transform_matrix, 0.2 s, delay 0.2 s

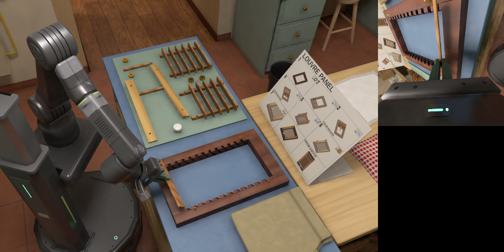R -97 -501 968, 45 -46 -77, -47 60 -64, 5. Base. Camera -695 -747 2001, 62 17 -76, 27 -96 0
matrix: -0.756 -0.473 0.452 -0.097 -0.652 0.604 -0.458 -0.501 -0.057 -0.641 -0.765 0.968; gripper: 0.005
base: 0.000 0.000 0.000

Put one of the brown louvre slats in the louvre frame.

matrix: -0.758 -0.473 0.449 -0.089 -0.650 0.607 -0.458 -0.511 -0.056 -0.639 -0.768 0.953; gripper: 0.000
